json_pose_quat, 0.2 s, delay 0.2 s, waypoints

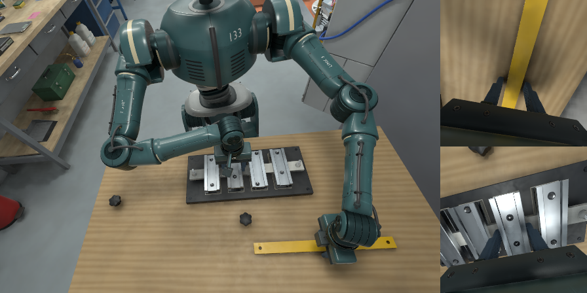R 339 3 962, 0 0 -100, -10 -99 0, 51. L 614 212 917, 0 0 -100, 99 -13 0, 42. Base. Camera 679 -38 1601, -57 1 -82, 15 98 -9
{"right": {"position": [0.339, 0.003, 0.962], "rotation": [0.000, -0.999, 0.052, -0.002], "gripper": 0.051}, "left": {"position": [0.614, 0.212, 0.917], "rotation": [0.002, -0.750, -0.661, 0.000], "gripper": 0.042}, "base": [0.000, 0.000, 0.000]}

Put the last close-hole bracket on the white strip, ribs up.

{"right": {"position": [0.339, 0.003, 0.954], "rotation": [0.001, -0.999, 0.049, 0.002], "gripper": 0.040}, "left": {"position": [0.614, 0.212, 0.914], "rotation": [-0.002, -0.753, -0.658, -0.002]}, "base": [-0.001, 0.000, 0.000]}
